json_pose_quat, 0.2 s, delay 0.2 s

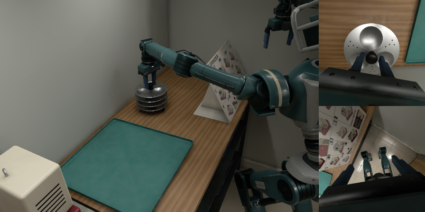R 352 -16 326, 0 0 -100, 0 -100 0, 110. L 487 581 141, 0 0 -100, -54 84 0, 42. Base. Camera -716 774 809, 82 -16 -55, -22 -97 -5
{"right": {"position": [0.352, -0.016, 0.326], "rotation": [0.001, -1.000, 0.000, 0.000], "gripper": 0.110}, "left": {"position": [0.487, 0.581, 0.141], "rotation": [0.000, 0.284, -0.959, -0.001], "gripper": 0.042}, "base": [0.000, 0.000, 0.000]}

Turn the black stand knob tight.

{"left": {"position": [0.487, 0.581, 0.142], "rotation": [0.001, 0.657, -0.754, -0.001]}}
